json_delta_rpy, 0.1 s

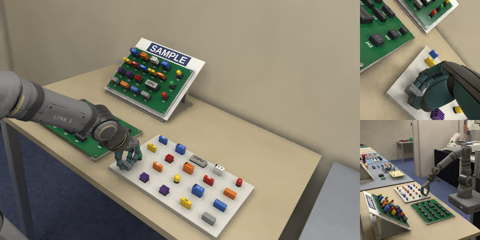R 445 -34 16, 0 0 -100, 100 -1 0, 16, tips 13 24 104, 20 53 105, 5 53 105. Base. Camera -52 -471 581, 74 43 -52, 57 -81 14

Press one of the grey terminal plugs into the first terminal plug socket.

{"arm": {"position": {"x": -0.2, "y": -0.1, "z": 1.2}, "grip": 0.12, "thumb": {"thumb_x": 0.1, "thumb_y": 1.8, "thumb_z": 0.0}, "index": {"index_x": 0.0, "index_y": -2.2, "index_z": 0.0}, "middle": {"middle_x": 0.0, "middle_y": -1.2, "middle_z": 0.0}}}
